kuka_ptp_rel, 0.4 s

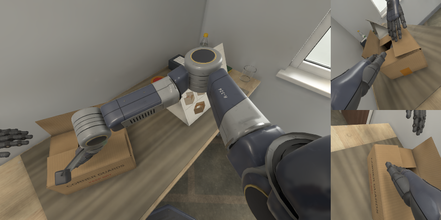R joints 0 91 -97 97 74 -68 49, 347 116 176, -16 -21 -96, 59 76 -27, 28, tips 55 104 74, 27 142 99, 4 153 102, -17 145 97, -40 123 85. L joints 72 81 -84 58 123 -90 -90, 465 423 197, 2 -12 -99, -26 96 -12, 29, tips 56 -104 74, 26 -143 97, 5 -153 102, -18 -144 97, -40 -123 86. Torso joints 618. Base. Head -20 50. Camera 105 -24 675, 60 -22 -77, -34 -94 0

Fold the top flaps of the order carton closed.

R: PTP_REL {A1 0.04, A2 -0.85, A3 -0.77, A4 -0.31, A5 -0.90, A6 0.72, A7 -0.04}
R: GRIP(24.9)
L: PTP_REL {A1 -0.76, A2 11.71, A3 0.20, A4 9.12, A5 -4.70, A6 3.11, A7 18.16}
L: GRIP(29.9)
L: SET_thumb({thumb_x -0.2, thumb_y 0.9, thumb_z -0.3})
SET_torso({t1 0.9})
